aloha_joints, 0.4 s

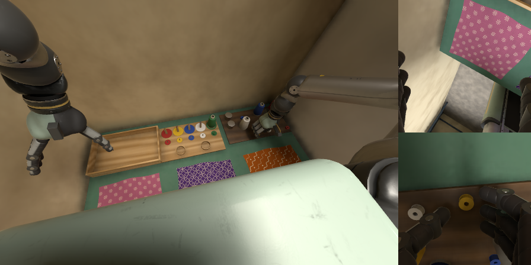R joints 97 73 -125 108 -62 -7 33, 414 -432 852, 1 0 -100, 0 100 0, 34, tips 0 -26 145, 23 25 147, 0 25 147, -23 25 147. L joints 152 33 -138 134 -77 47 -88, 314 287 1148, -31 29 -91, 25 -89 -37, 126, tips 0 76 145, 23 -74 147, 0 -74 147, -23 -74 147. Torso joints 780. Base. Head -12 60. Camera 117 -15 1492, 49 -10 -87, -21 -98 0
[2.656, 0.576, -2.402, 2.347, -1.337, 0.818, -1.529, 1.00, 0.000, 0.076, 0.145, 0.023, -0.074, 0.147, 0.000, -0.074, 0.147, -0.023, -0.074, 0.147, 1.697, 1.274, -2.179, 1.888, -1.087, -0.114, 0.574, 0.27, 0.000, -0.026, 0.145, 0.023, 0.025, 0.147, 0.000, 0.025, 0.147, -0.023, 0.025, 0.147, 0.780, 0.000, 0.000, 0.000, -0.209, 1.046]

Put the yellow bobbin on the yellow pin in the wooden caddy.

[2.655, 0.576, -2.402, 2.347, -1.336, 0.818, -1.529, 1.00, 0.000, 0.076, 0.145, 0.023, -0.074, 0.147, 0.000, -0.074, 0.147, -0.023, -0.074, 0.147, 1.676, 1.266, -2.183, 1.875, -1.061, -0.121, 0.569, 0.27, 0.000, -0.026, 0.145, 0.023, 0.025, 0.147, 0.000, 0.026, 0.147, -0.023, 0.025, 0.147, 0.780, 0.000, 0.000, 0.000, -0.208, 1.045]
